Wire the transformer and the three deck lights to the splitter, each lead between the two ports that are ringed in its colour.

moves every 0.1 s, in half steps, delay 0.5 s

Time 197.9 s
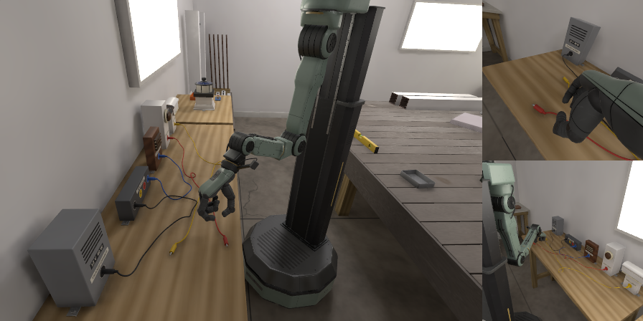C529 R486645410516594470412500452012t522535629i524578631m507553589r487548579e557616507

R500500500500500500500
hold
hold
hold
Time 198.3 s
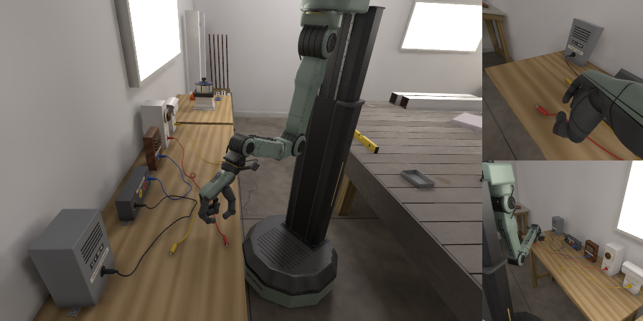C529 R486645410516594470412500452012t522535629i524578631m507553589r487548579e557616507

hold
hold
hold
R509516482
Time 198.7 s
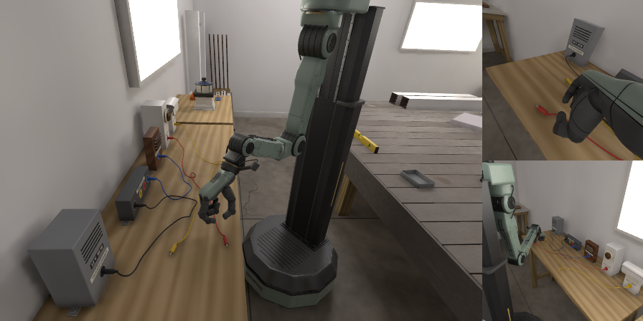C529 R486645410516594470412500452012t522535629i524578631m507553589r487548579e557616507

R521532464500498500500
R526544456500496500500
R523548460
R515546475500498500500
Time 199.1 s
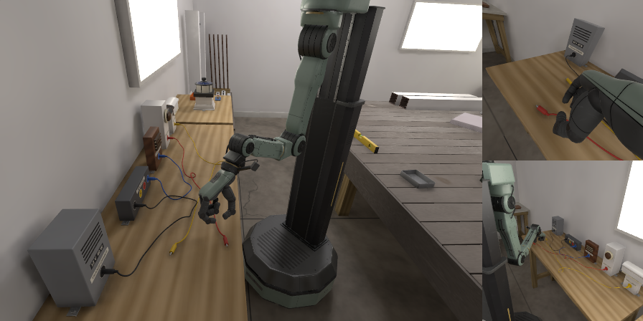C529 R486645410516594470412500452012t522535629i524578631m507553589r487548579e557616507

R507536493
R501520502
hold
hold
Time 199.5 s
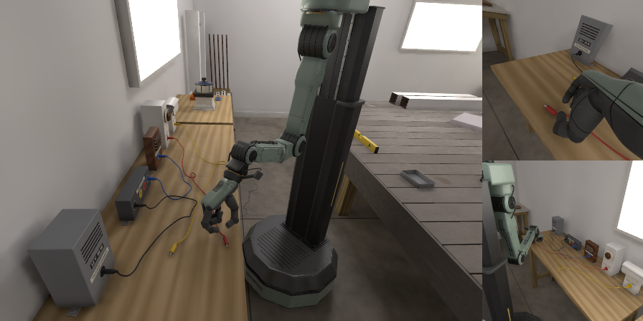C529 R490652403517594471413500450012t522535629i524578631m507553589r487548579e557616504

Rt500499500i499501499
hold
hold
hold
